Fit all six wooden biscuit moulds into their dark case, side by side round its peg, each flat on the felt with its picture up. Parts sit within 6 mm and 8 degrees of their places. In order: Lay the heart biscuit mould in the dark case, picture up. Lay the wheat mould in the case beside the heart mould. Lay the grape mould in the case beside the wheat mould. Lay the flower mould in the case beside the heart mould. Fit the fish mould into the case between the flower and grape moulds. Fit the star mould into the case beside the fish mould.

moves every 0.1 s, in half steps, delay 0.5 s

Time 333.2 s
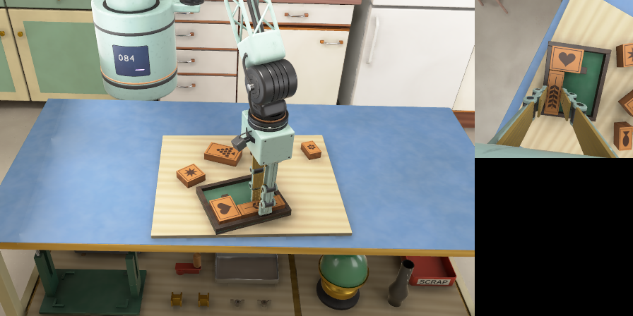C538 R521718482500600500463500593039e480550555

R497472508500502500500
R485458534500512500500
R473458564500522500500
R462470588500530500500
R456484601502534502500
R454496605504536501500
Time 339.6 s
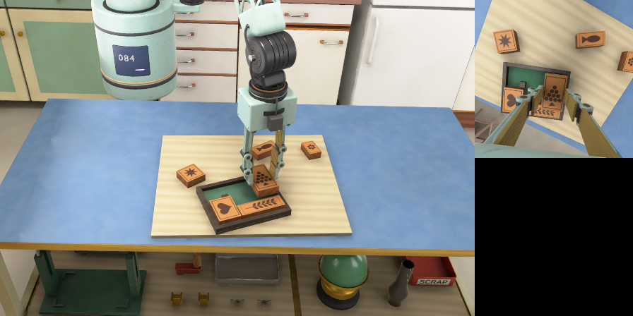C538 R521711500500600500593500537058e482536565

R500510500
R502512500
R502512502
R502510502
R502506500
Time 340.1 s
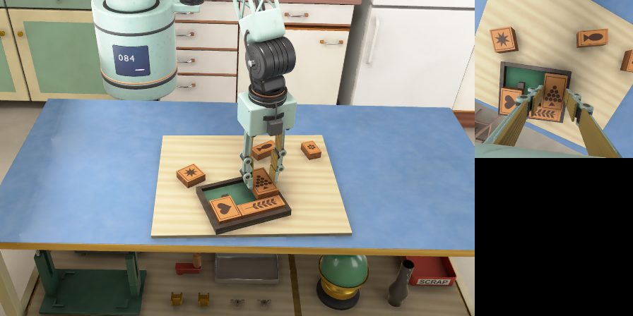C538 R521714500500600500593500537058e482538564

R500504500
R500502500500502500510
R500502500500502500507
R500500500
hold
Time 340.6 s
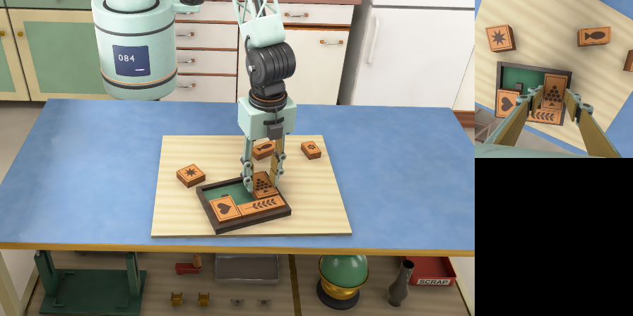C538 R522717501500600500593500537058e483540563

hold
hold
hold
hold
R502488502500500500494
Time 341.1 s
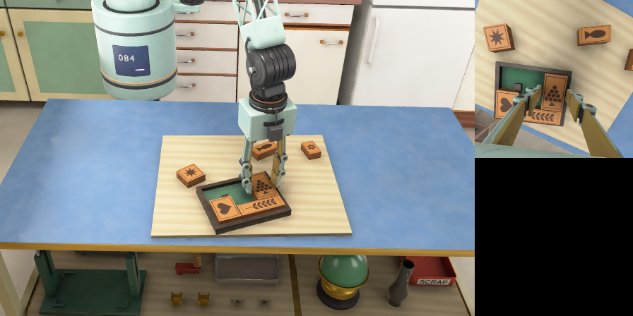C538 R522718501500600500593500536065e483540563

R507474507
R524460527
R541458551
R559470573
R568484581
R570498585
R572500585
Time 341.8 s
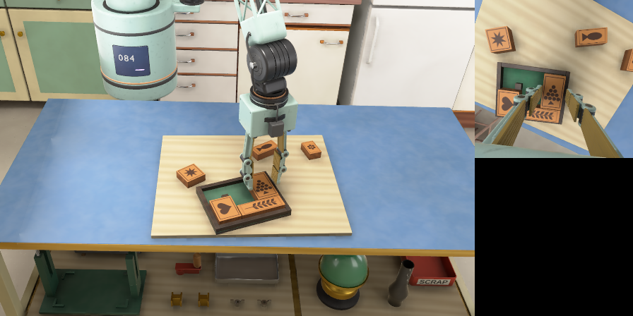C538 R524713503501600500593500536059e484536566

R572500585502502500500
R570500585
R568504581
R563506576
R551514562
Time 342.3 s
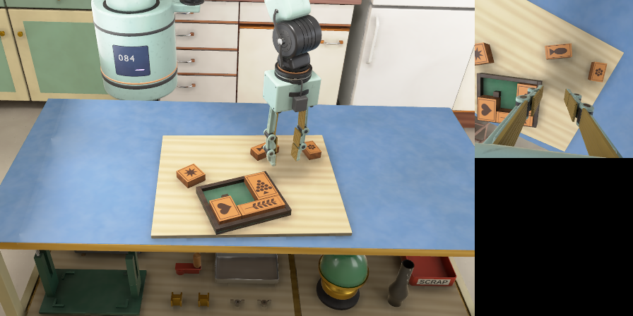C538 R541709523500600499593501536059e495530579

R537518545
R522520527504502497500
R510518513
R503510504
hold
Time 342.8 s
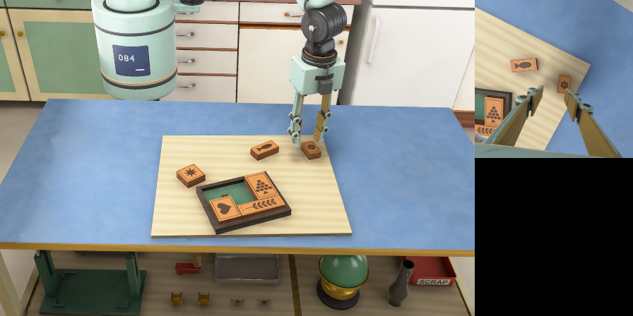C538 R559711545499600499594501535059e507530592

hold
R500512498
R500522498
R500528498
R498524500
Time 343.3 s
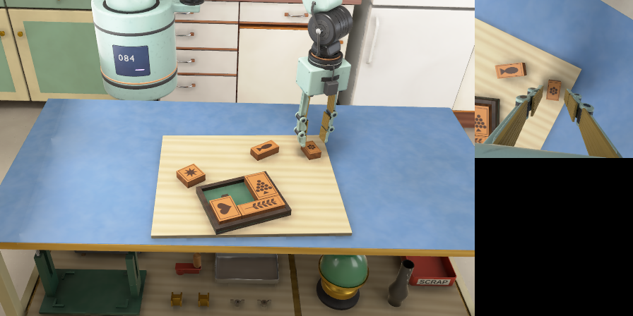C538 R561714547500600500594500534059e510532592

R500516500
R500510500
R500504500
R500502500500500500469
hold
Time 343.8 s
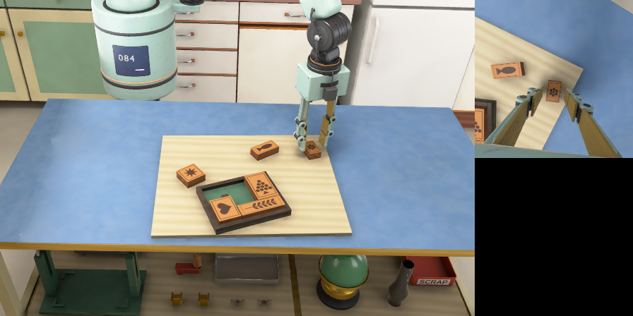C538 R561719547500600500594500534059e512536590

R500502500
hold
hold
hold
hold
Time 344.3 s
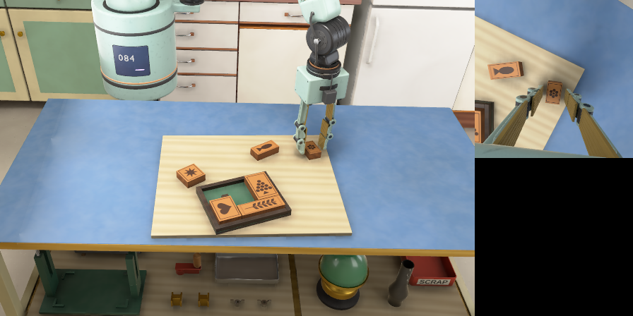C538 R561720547500600500594500534052e512537590

hold
R500486500
R498470498
R486446490
R471434478
R444444459
R425466442
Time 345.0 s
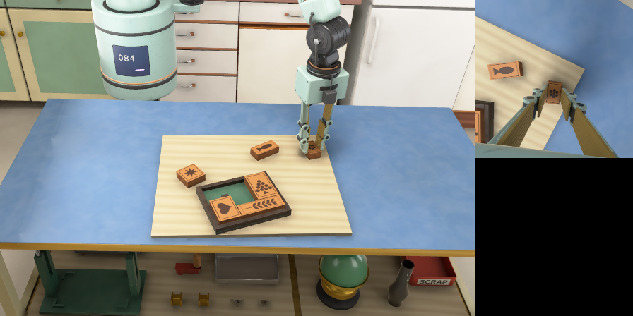C538 R561720547500600500594500534037e512536590

R414490433502498502500
R412496432500498502500
R410500434
R410500434
R412500434
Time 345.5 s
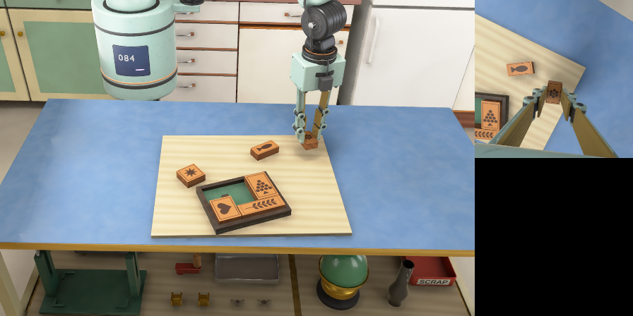C538 R550706539501600500594499534037e501526589

R414500433
R412500434498498502500
R412500434
R412500434
R412502434
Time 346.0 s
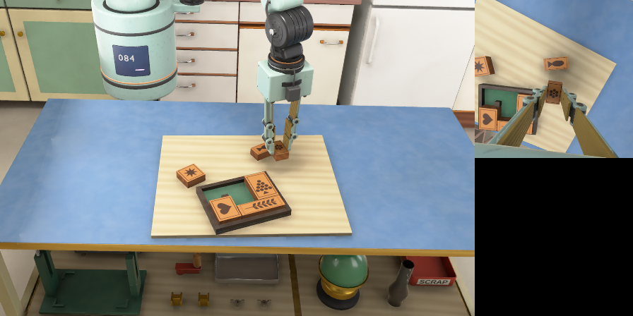C538 R527706522501600501594499535037e486525577

R419504439
R430506445
R444510457
R457516470
R475518481
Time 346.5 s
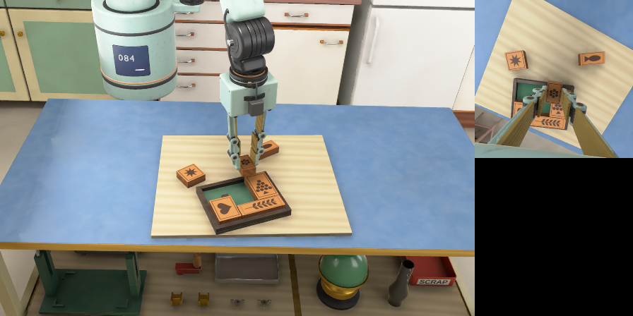C538 R504706504501600501593499536037e470527566

R489516491498498502500
hold
hold
hold
R500500498
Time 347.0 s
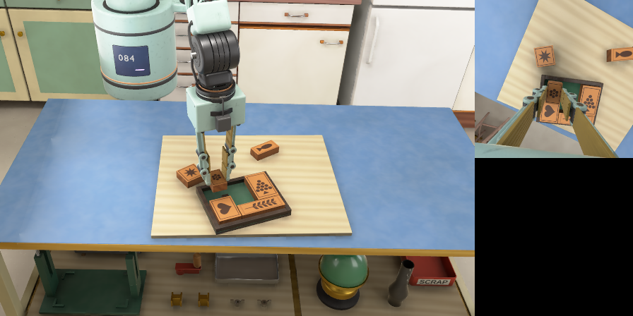C538 R490709494501600501593499536037e462530559

hold
R500500498
hold
hold
R500504498
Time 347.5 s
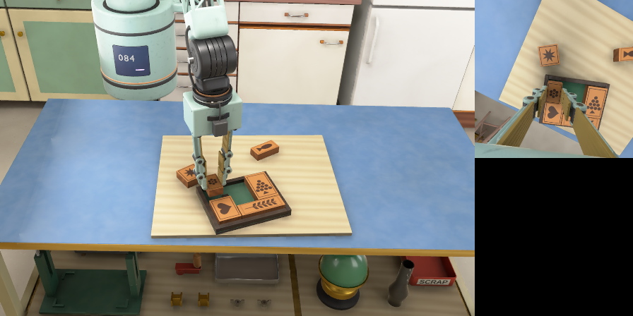C538 R490710494500600500593500537037e462531559

R500508498
R500510498
R500512500
R500512500
R500514500
R500512502
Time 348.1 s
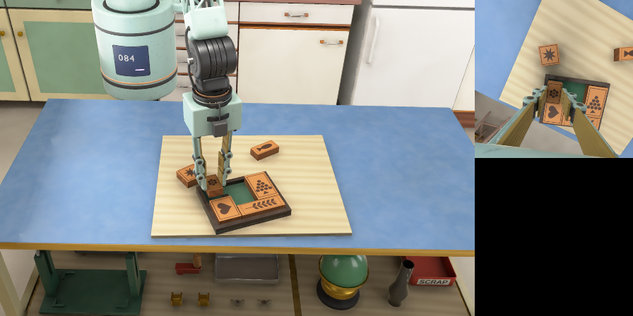C538 R489711493500600500593500537037e462532558

R500512500
R500510500
R498510500
R498510500
R500512500
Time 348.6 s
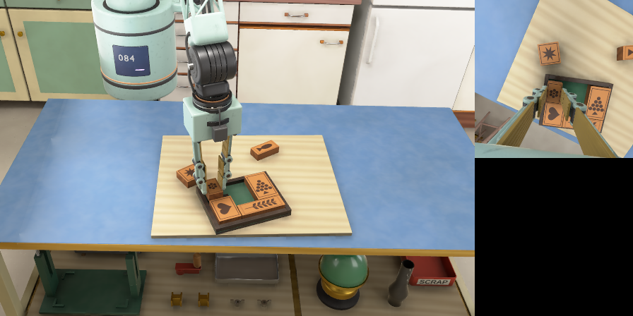C538 R490714493500600500593500537037e463534557

R500510500
R500506500
R500502500500502500510
R500500500500502500508
hold
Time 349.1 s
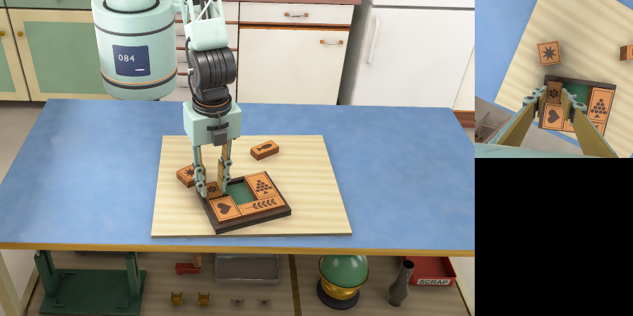C538 R489717493500600500593500537037e463536556

hold
hold
hold
hold
hold
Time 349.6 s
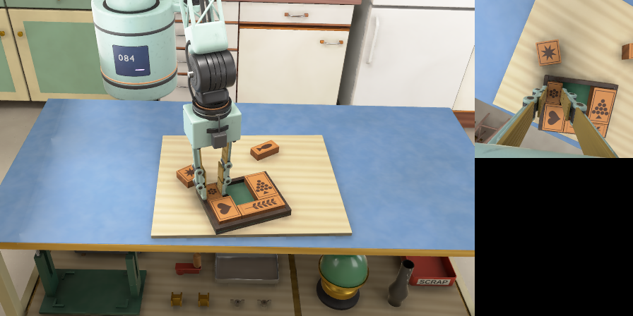C538 R489718493500600500593500536045e463536555

hold
hold
R500500502
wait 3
R500488502
R503476506500502500513
R513464518500512500500
R525462531500524500500
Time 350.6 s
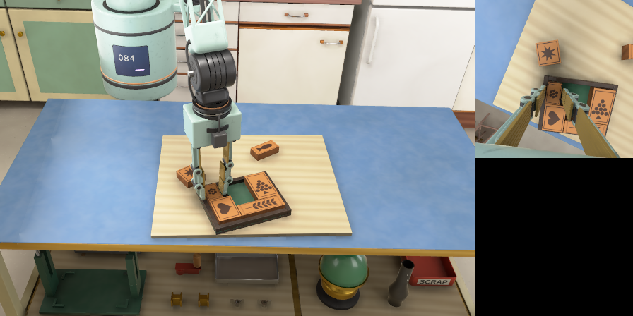C538 R489718493500600500593500536046e463536555

R532470544500532500500
R535480550500536500500
R535492550502536500500
R535496552502536500500
R535498552502536500500
R535498552502536500500
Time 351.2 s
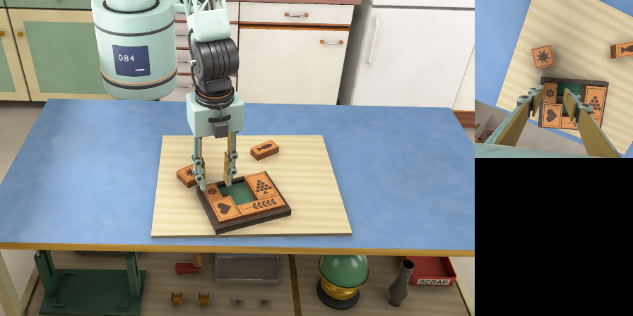C538 R493711498500600500597500525059e465529562

R535500552502536500500
R535502552502536500500
R537500551502536500500
R537500551502536500500
R535500552502536500500
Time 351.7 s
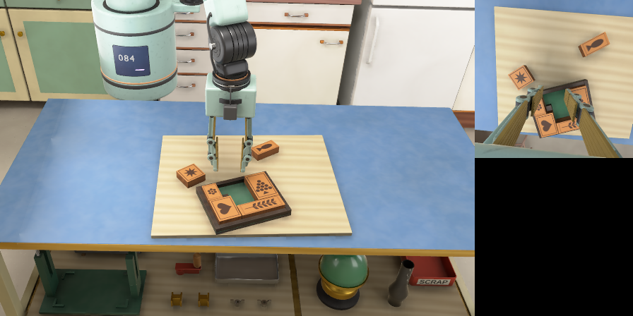C538 R503709513500600499599500488059e472524569

R536500554502536500500
R535500552502536498500
R537502551502536498500
R535504552502536500500
R535508550502536500500
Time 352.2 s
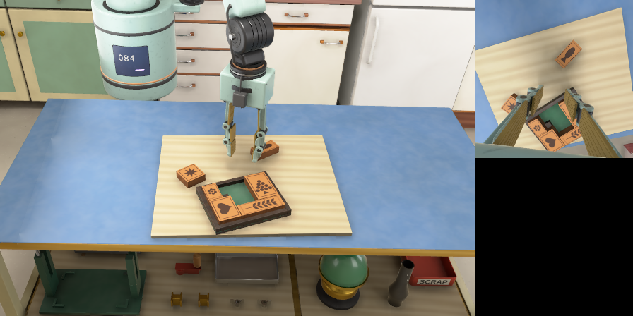C538 R513709526499600499590500456059e480522576

R533514546502534500500
R528518539502530498500
R518520526502522498500
R508516513502514498500
R503508504
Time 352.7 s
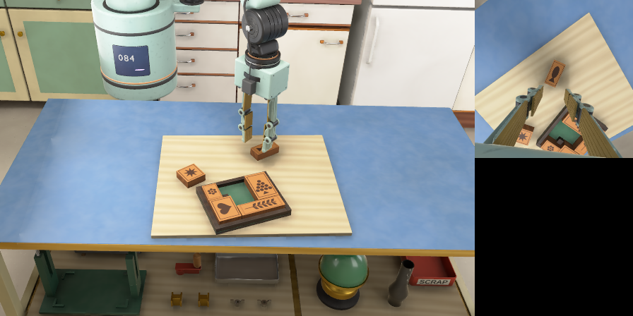C538 R522710540499600499570500428059e488521584

hold
hold
R500500498500500500500
hold
hold
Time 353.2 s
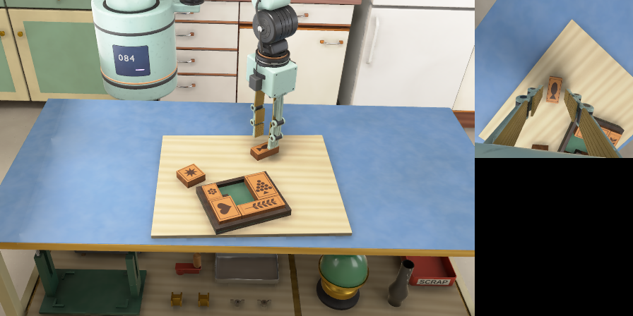C538 R526714546500600500556500417059e493523585

R500510500
R500520500
R500528500
R500526500
R500518500
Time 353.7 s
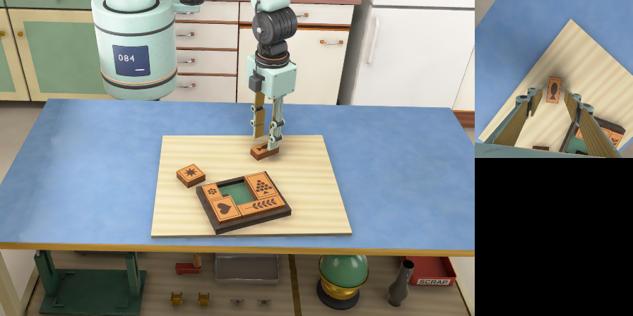C538 R526714546500600500556500417059e493523585

R500510500
hold
hold
hold
R500500500500500500470
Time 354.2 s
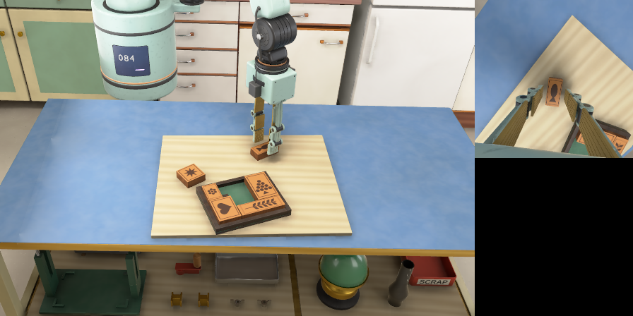C538 R526720546500600500556500417059e495527582

hold
hold
hold
hold
hold
hold
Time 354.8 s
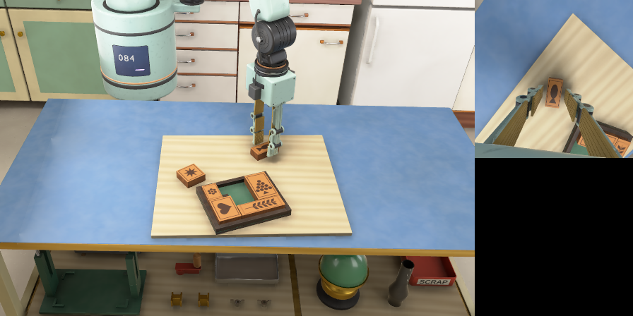C538 R526720546500600500556500417058e495527582

hold
R500488500
R498472498
R492448487500502500500
R486436472500506500500
R472446447502508500500
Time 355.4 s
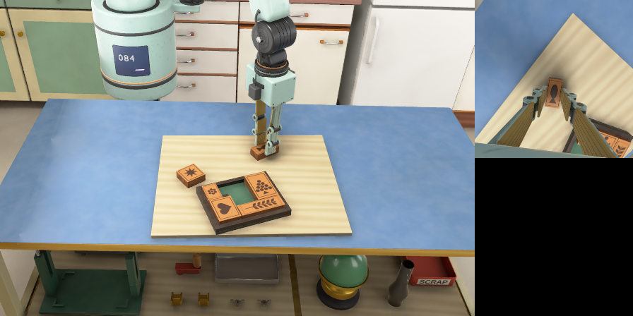C538 R526720546500600500556500417037e495527582

R459466423502510502500
R451486408502512502500
R450496404500514500500
R450500406496514501500
R451504408496512501500
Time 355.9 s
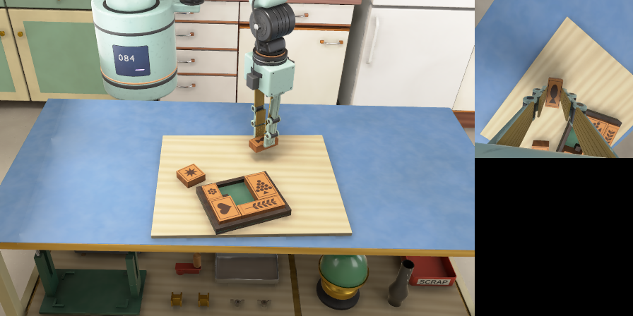C538 R522707538500600500553499415037e488520584

R454504416496510501500
R459508425496510501500
R468514444496508503500
R478516457496506503500
R488516473496504501500
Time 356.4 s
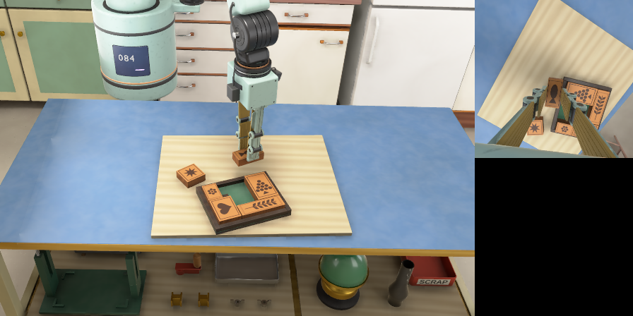C538 R509706514501600502542501409037e476524572

R494516489
R498510498496502501500
hold
hold
hold
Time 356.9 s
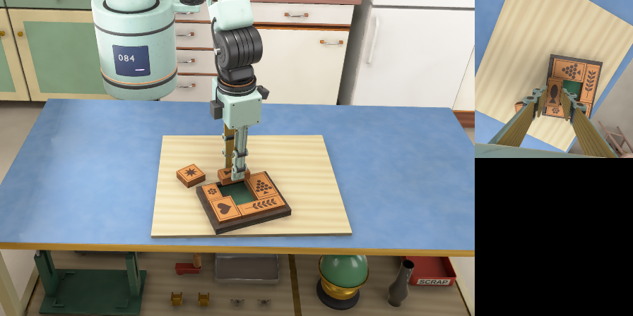C538 R503709501500600501537501407037e470530564

hold
R500504500
R500510500
R500512500
R500512500
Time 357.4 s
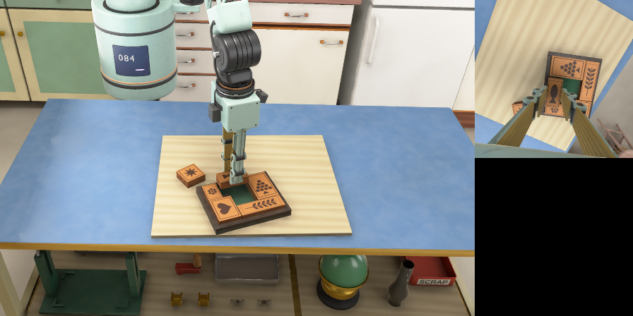C538 R502710501500600499536499407037e471530564

R500510500
R502512500
R500512500
R500512500
R500512500
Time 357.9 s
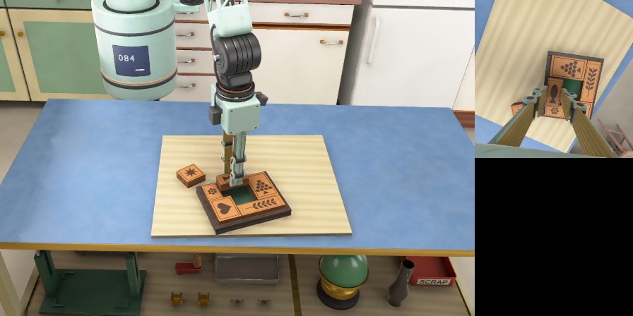C538 R502712501500600500536500407037e471532563

R500512500
R500512502
R500510502
R500506500
R500504500500500500510
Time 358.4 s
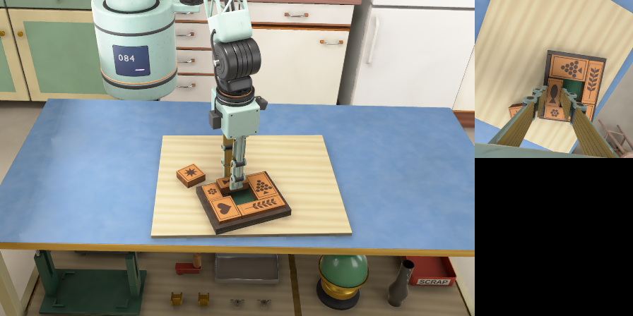C538 R503716501500600500536500407037e472534561

R500502500502500500507
R500500500
R498500500500500500500
hold
R500500500
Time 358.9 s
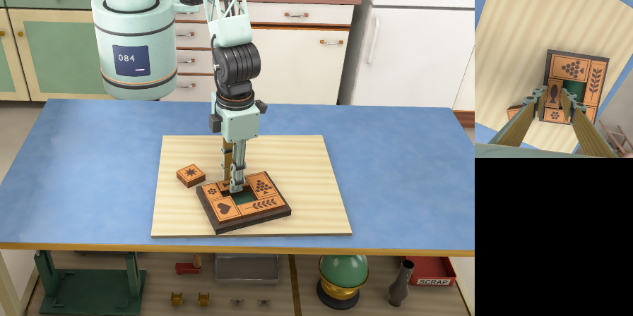C538 R503718501500600500536500407037e472535560

hold
hold
hold
R498488500
R494474503500498500530
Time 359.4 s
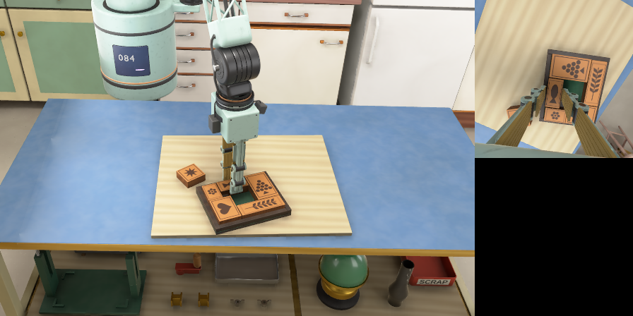C538 R502718501500600500536500407045e472535560

R475460512500492500500
R453458523500486500500
R430468532500480500500
R414482538502478500500
R414498536502478502500
R422508533502480502500
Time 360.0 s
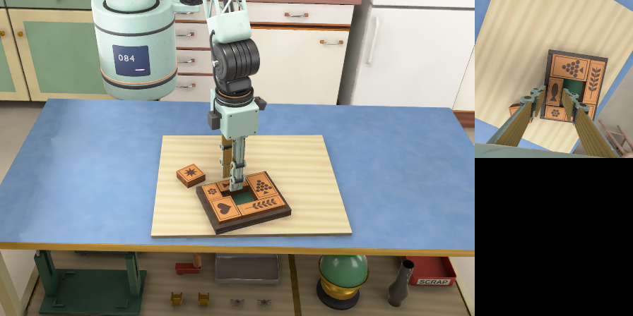C538 R499712503500600500540500408065e470531562

R439514529502484502500
R454520521503488504500
R473520512503492504500
R489518506
R496510501500498502500
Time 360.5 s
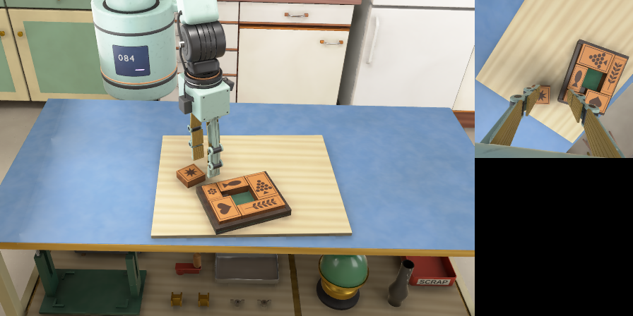C538 R480709511501600499555498417075e458521565

hold
hold
R502508498
R500518498
R500522500
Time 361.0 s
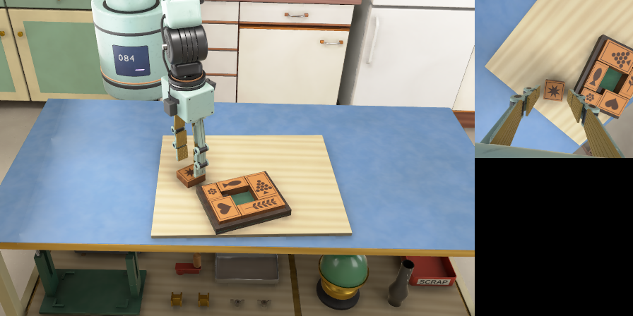C538 R474714515500600500561500421075e455523563

R500520500
R500516500
R500510500
R500504500
R500500500
